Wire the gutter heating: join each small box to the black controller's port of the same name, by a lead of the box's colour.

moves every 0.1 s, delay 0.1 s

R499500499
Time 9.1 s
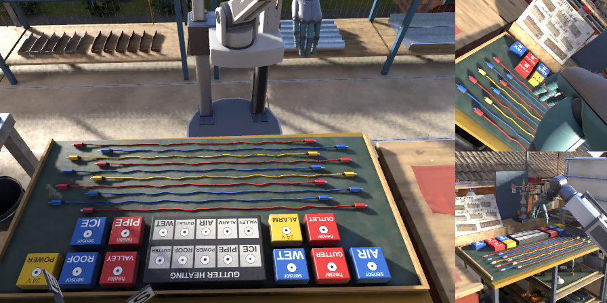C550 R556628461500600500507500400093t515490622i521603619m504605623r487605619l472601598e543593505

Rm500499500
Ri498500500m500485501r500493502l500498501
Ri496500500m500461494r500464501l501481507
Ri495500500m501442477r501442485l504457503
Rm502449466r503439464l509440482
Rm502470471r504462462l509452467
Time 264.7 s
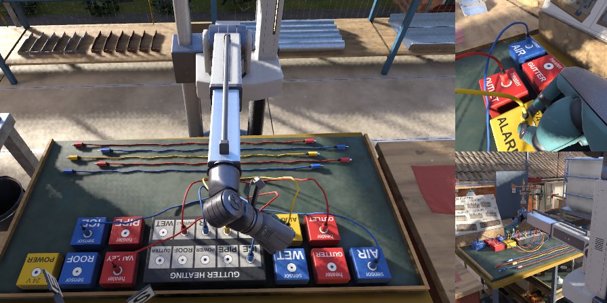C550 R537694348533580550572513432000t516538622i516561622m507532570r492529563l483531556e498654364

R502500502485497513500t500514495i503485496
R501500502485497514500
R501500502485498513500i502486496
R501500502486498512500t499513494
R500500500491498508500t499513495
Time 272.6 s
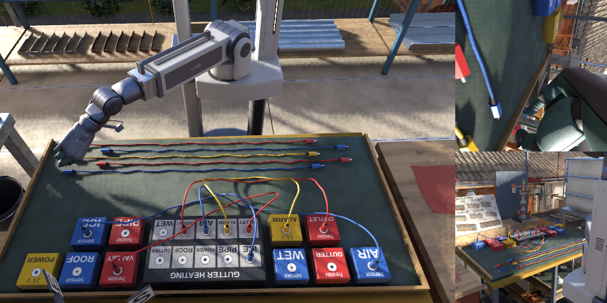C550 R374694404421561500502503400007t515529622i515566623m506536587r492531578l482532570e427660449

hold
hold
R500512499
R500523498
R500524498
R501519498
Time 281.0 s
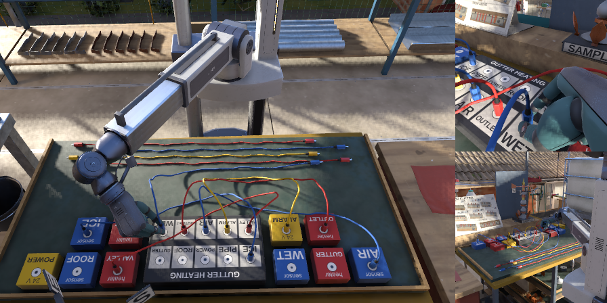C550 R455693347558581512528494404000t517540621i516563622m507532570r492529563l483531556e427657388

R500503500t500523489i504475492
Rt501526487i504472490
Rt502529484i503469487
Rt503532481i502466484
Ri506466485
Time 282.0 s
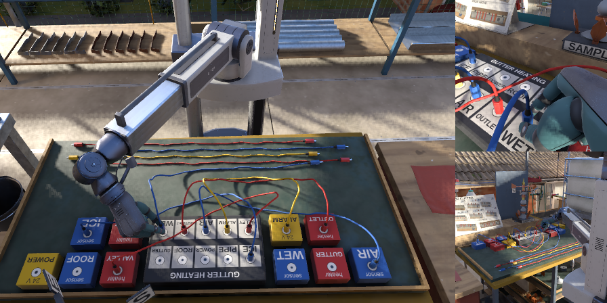C550 R455693347557581514528496404000t515540622i516562622m507532569r492529563l483531556e427656387

R501501498500500504500t501518492i503482495
R501501499498500507500t501516493i503484496
R502501500497500511500i502485496
R503500500496501515500t500516493i502487496
R503499500496501516500t499515494
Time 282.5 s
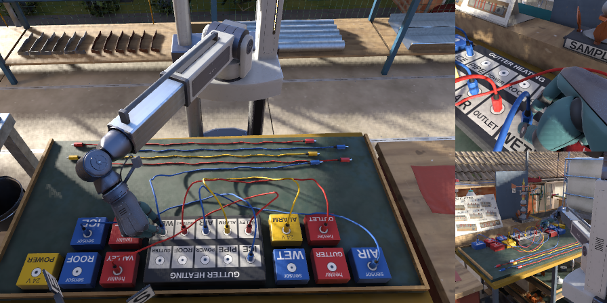C550 R456694347545589512528498404000t516538622i516561622m507532569r492529563l483531556e434652389

R502499499495500516500t498512496i501491498
R502499499495500515500t498507497i500497499
R501500500497500510500m500500502r499501500l501500502
R501500499499500504500t501512497i501495499
R500500499m500500503r499501501l501500503
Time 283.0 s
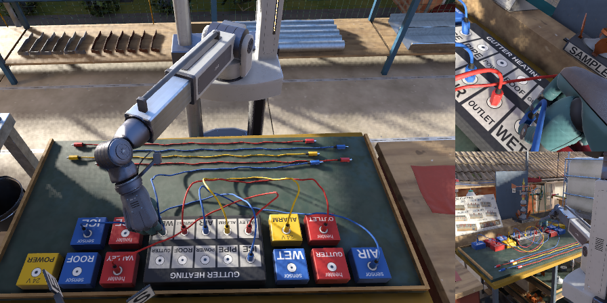C550 R456693347523597505528498404000t514538622i516562622m507532570r492529564l483531557e442648393

hold
Rt501512496i501492498
Rt501513495i501490498m500500499r500500498l501500501
Rt501515494i501488497l501500500
Rt503524488i503478493m500500501r500500499l501500501
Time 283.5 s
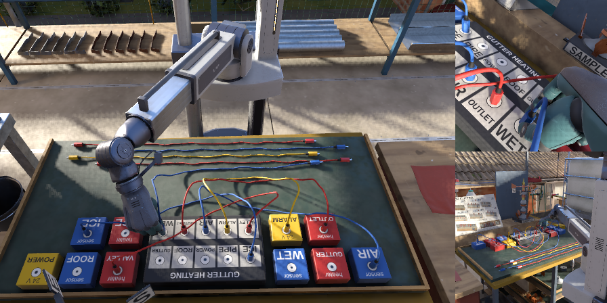C550 R456693347522597505528498404000t515539623i516563622m507533572r492529565l483531558e442648393

R501501499499500499500t505535480i506466486m500500501
R501503499t506539475i508462482m500500499r500500498l501500501
R500506499499500500500t506539475l501500500
R500508499
R500509499m500500499l500500499
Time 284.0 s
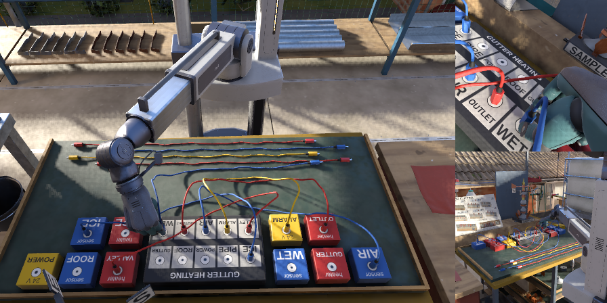C550 R456694347523597503528497404000t515540622i516562622m507533571r492529565l483531558e442650393

R500511499500501500500
R501511499500502500500
R501510499501507500500
R501510499501513500500
R501511500500517500500
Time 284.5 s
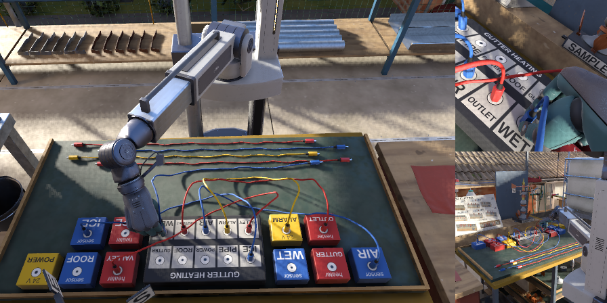C550 R456696347524597502521497402000t515541622i516562622m507533571r492529564l483531557e444651396

R501511500500518500500
R501511500501518500500
R501512500501517500500
R501512499500512501500
hold
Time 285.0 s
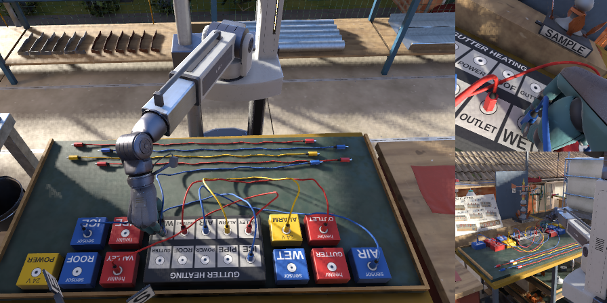C550 R456696347523597494489496401000t511541622i516562622m507533571r492529564l483531557e453652401

hold
R499506499501501500500
R499501499
R499499499
R499498500
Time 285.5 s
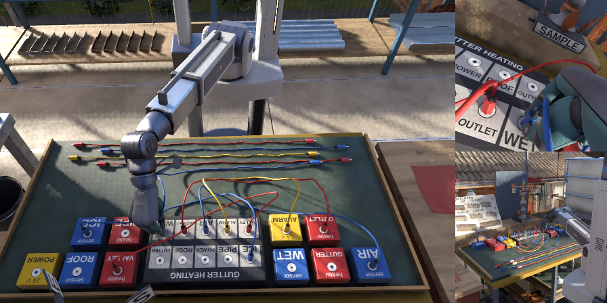C550 R456696347522597494487497401000t510541622i516562622m507533571r492529564l483531557e453651401

R499497500
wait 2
Rt511539475i508462481m500499499l501500500
R499499499t510534480i506467485m500500501r499500500l501500502
R499501499t506510495i502489497m500500503r499500503l501499504
Rt504477501i499518501m500502508r499501507l500500509
